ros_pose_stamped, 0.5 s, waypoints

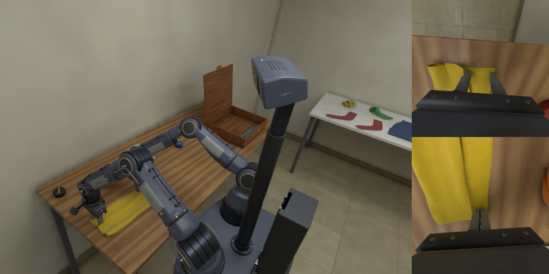R 579 -36 18, -3 0 -100, 100 -5 -3, 2. L 588 211 14, 0 0 -100, 100 -5 0, 43. Base. Camera -144 619 1006, 40 -73 -55, -84 -54 11
right_pose: {position: {x: 0.5790, y: -0.0363, z: 0.0185}, orientation: {x: -0.725, y: -0.688, z: 0.013, w: 0.011}}
right_gripper: {position: 0.0017}
left_pose: {position: {x: 0.5880, y: 0.2114, z: 0.0136}, orientation: {x: -0.726, y: -0.687, z: 0.003, w: 0.001}}
left_gripper: {position: 0.0432}
base: {forward: 0.0000, left: 0.0000, turn_left: 0.000}

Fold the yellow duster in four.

right_pose: {position: {x: 0.5793, y: -0.0361, z: 0.0182}, orientation: {x: -0.725, y: -0.688, z: 0.013, w: 0.011}}
right_gripper: {position: 0.0028}
left_pose: {position: {x: 0.5839, y: 0.2113, z: 0.0103}, orientation: {x: -0.726, y: -0.687, z: 0.005, w: 0.003}}
left_gripper: {position: 0.0372}
base: {forward: 0.0000, left: 0.0001, turn_left: 0.000}
